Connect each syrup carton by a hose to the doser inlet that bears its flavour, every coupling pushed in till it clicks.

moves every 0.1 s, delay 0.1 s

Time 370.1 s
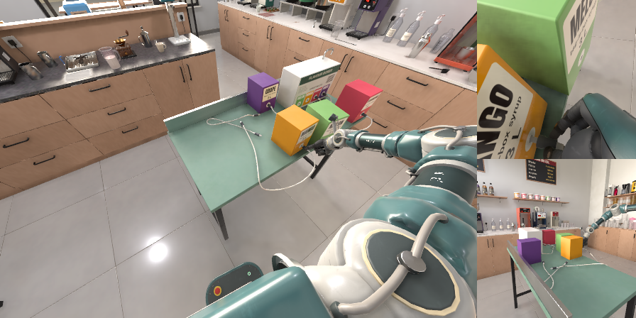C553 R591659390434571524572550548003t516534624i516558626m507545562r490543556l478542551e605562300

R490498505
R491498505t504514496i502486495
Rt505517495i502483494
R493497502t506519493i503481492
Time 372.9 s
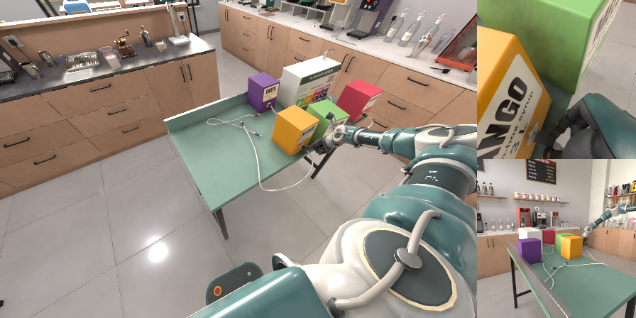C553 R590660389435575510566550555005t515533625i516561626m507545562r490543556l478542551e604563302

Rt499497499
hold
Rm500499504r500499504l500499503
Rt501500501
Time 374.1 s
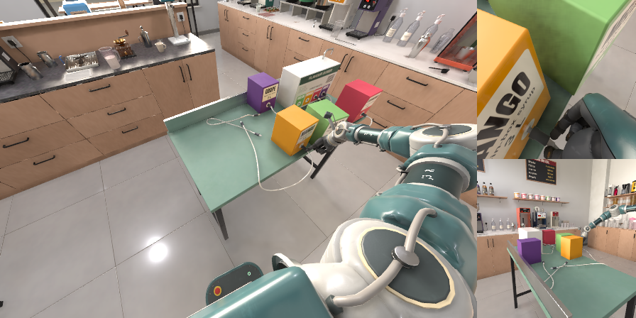C553 R591660389437577500562550560001t515535625i516559626m507544574r490541566l479539559e603564303

Rt500500499i501494500
Rt501512496i502488496m500500499r500500499
Rt502523491i504478490m500500497r500500497l500500498
Rt504533486i506470484l501500497
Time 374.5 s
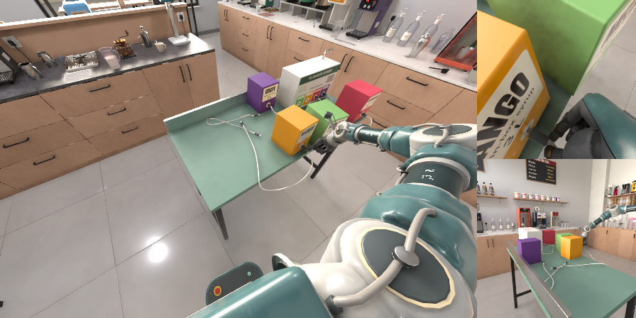C553 R591660389437577501562550560000t515536624i516556626m507544574r490541565l479539559e603564303

R498498498t503529488i505473487m500500497r500500497
Rt502520493i504481492m500500497r500500497l501501497
Ri504480492m500500497
Rt502523490i502476489m500500497r500500497l500500498
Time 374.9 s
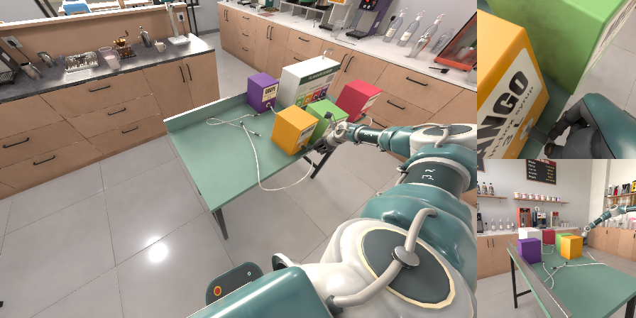C553 R592660388437578500562550560000t518538625i522556626m507544570r490540562l479540555e603564303

Rt499527488i496475487m500500497r500501497l500500498
Rt500529486i499472485m500500497l500500498
Rt503532485i504468483m500500497r500501497l500501498
Rt505535482i507465480m500500497l500501498
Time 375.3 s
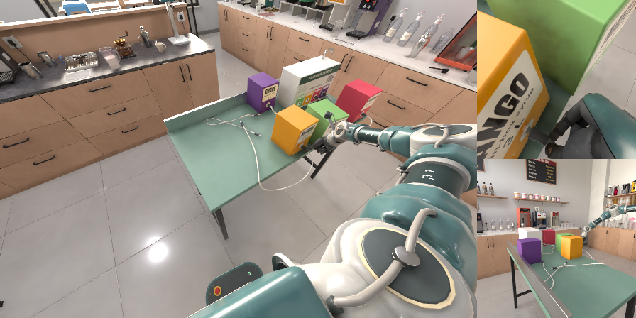C553 R591660389437577501562550560000t515539624i516556626m507544566r490541559l479540553e603564303

R495498500t506541475i509459473r500501498
R492497502t506542474i509458472m500501498l500501499
R491497502t507542474r500501499
Rr500501499
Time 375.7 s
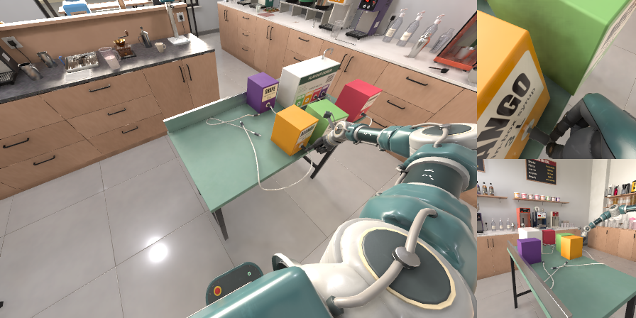C553 R590660389437578500562550560000t514540624i516556626m507545563r490542556l478541551e602564304

hold
hold
R497499499t506539477i509459474
R500501496t502514495i504479491m499498511r500497510l501497508
R500501496t502516494i503481493m500498509r500498508l501498507
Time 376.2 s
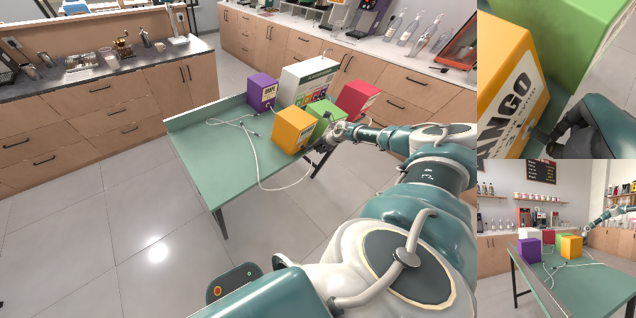C553 R590660389437578501562550560000t514540624i516557626m507545563r490543556l478542551e602564304

Rt504528487i506471485m500500504r500499504l501499503
Rt505533483i507467482m500500497r500500497l501501498
Rr500500497
Rm500500497r500500497l500500498
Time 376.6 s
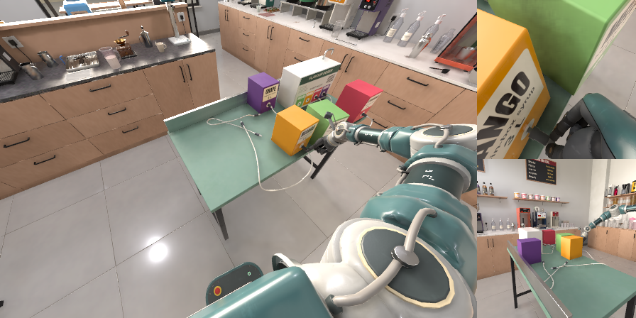C553 R591660388437577501562550560000t514539624i516556626m507544569r490541562l479540556e603564303

Rm500500497r500500497l500500498
Rt505533484m500500497l500500498
hold
Rt506537480i508463478m500501498r500501498l500501498
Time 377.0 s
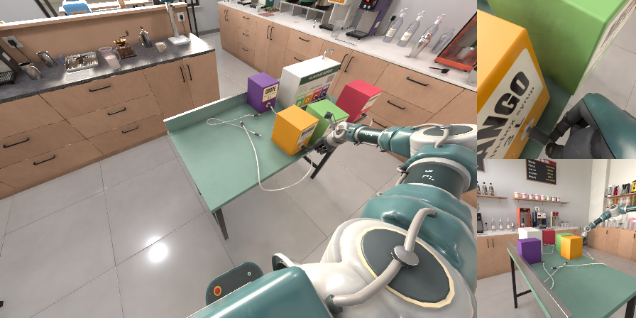C553 R591660388437577501562550560000t514539624i516556626m506543566r490540558l479540553e603564303

R495499500t506541475i509459473m500501498
R493497502t507542474
R493497502i510458472m500501498r499501499l500501499
Rr499502499
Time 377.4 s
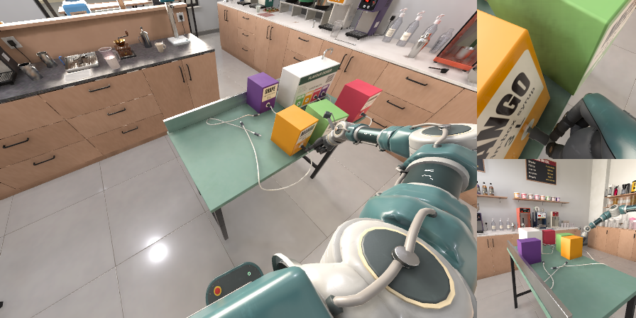C553 R590660389437577500562550560000t514540624i516556626m506544564r490541556l478541551e602564304

hold
hold
R498499499t506538478i509461476m500500501r500500501l500500501
R500500497t504522490i505477489m500498504r500499504l500500503
R500500497t501501499i501497498m500499506r500498509l501498506
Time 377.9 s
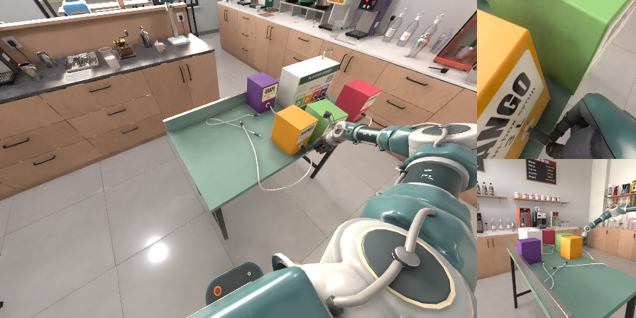C553 R590660389437577500562550560000t514540624i516556626m506545563r490543556l478542551e602564304

R499500497t501493500i500505499m500499506r500499506l501498507
Rt501493500m500500504
Rt501493500i500505500r500500502l500499503
Rt500497500i499504500m500500502
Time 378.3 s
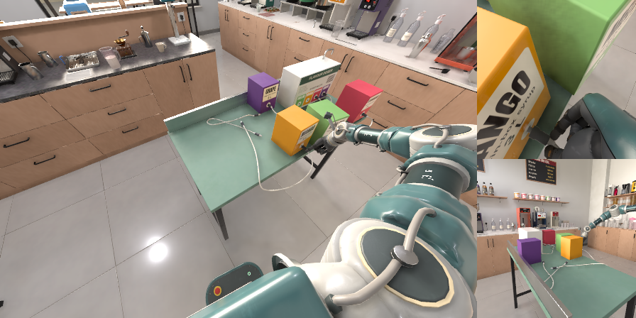C553 R591660388437577501562550560002t515535624i516559625m507544569r490541563l479540558e603564303

Rt500503500i499500500m500500505r500499503
Rt500505500i500497500
Rt500505500
Rt500504500i501497500
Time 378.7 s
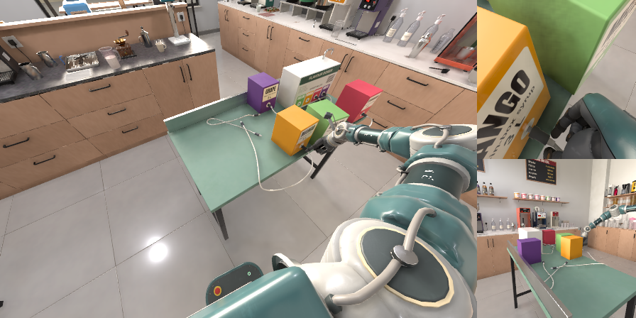C553 R591660388437577501562550560003t515534624i515561625m507544574r490540566l478539559e603564303

Rt499504500i500496500
Rt500499500
Ri500498500
Rt501513496i502489496m500500498r500500499l501500499
Rt502525490i504478490m500500497r500500497l501500498
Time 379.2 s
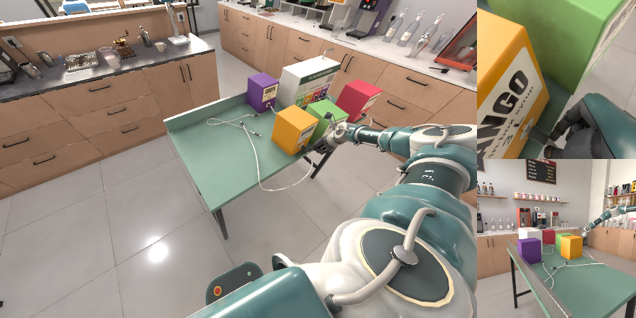C553 R591660388437577501562550560000t515535624i516557625m507544575r490540566l478539559e603564303

Rt504534484i506471484
Rm500500497r500500497l501500497
Rt503531485m500500497r500500497
Rm500500497l501501498
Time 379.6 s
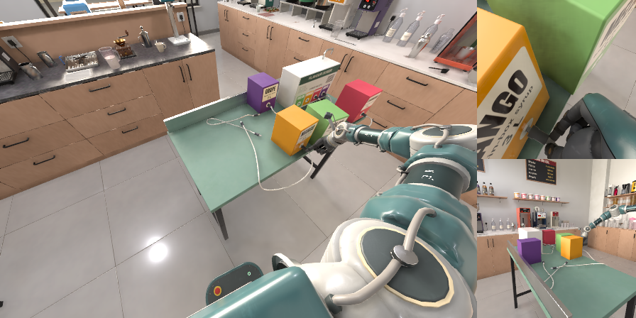C553 R591660388437577501562550560000t515539624i516556625m507544571r490540563l479539556e603564303

Rm500500497r500500497l500500498
Rt504531485m500500497l500500498
R498498499t505536481i507467481m500500497r500500497l500500498
R496497501t506540476i509463476m500500497r500501497l500501498
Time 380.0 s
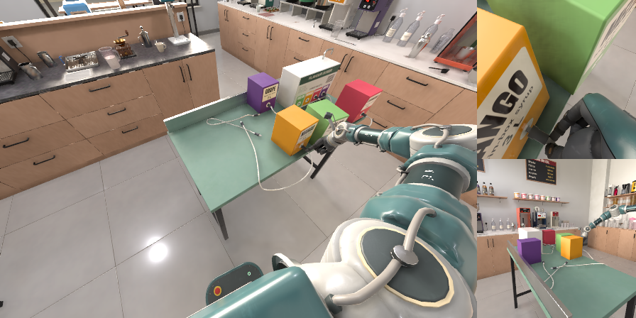C553 R591660388437577501562550560000t515539624i516556625m507544567r490540560l479539554e603564303

R493495503t506541475i509462475m500500497
R493495503m500500497r500501498l500501499
Ri509461475m500501498r500501499l500501499
Rr500501499
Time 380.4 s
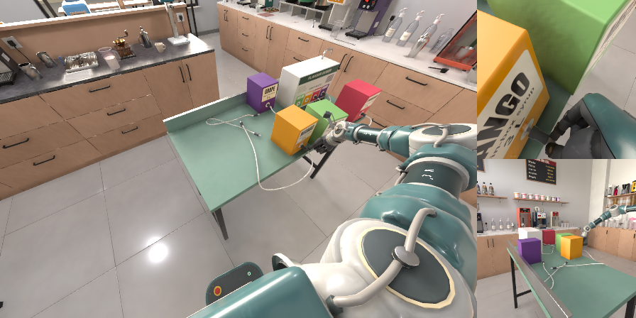C553 R590660389437578500562550560000t515540624i516557625m507544564r490541557l479541552e602564304

Rl500501499
Rr499501499
hold
R496497500r500501499
R498497499
R498498499
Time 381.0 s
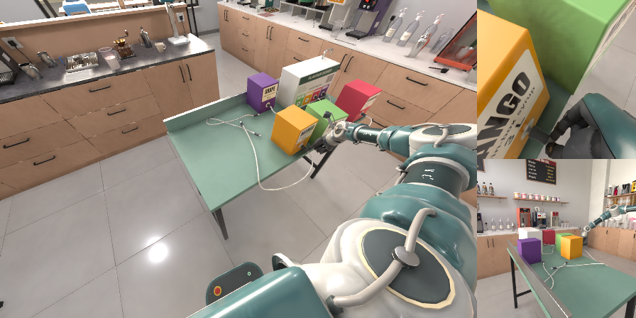C553 R590660389437578500562550560000t515540624i516557625m507545563r490542556l478542551e602564304

R494497503
R475494522
R460491539
R467492529
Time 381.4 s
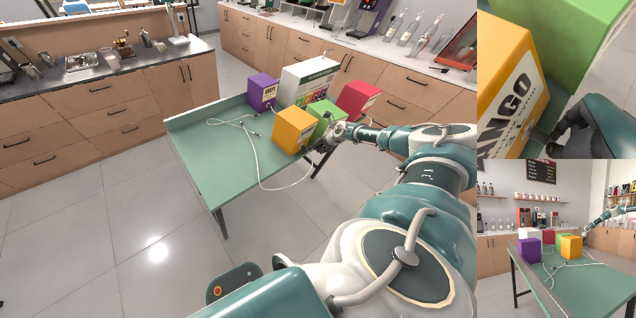C553 R589660391438578500563550559000t512540623i516557625m507545563r490543556l478542551e601564306

R485496508t509539477
R501500493t507532482i507466480
R500498495t506526486i506471484r499500501l500500501
Rt505521490i505475488m500499501
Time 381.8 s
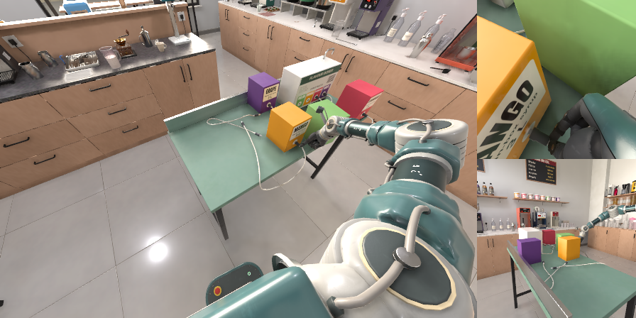C553 R584659395437578500562550560000t513544622i516556625m507545563r490543556l478542551e599565308

Rt504516493i504480491m500499502r500500502l501499502
Rt504509497i502488495m500499503r500499502l501499502
Rt502496503i499504501m499499510r500498509l501498508
Rt502499502r500498508
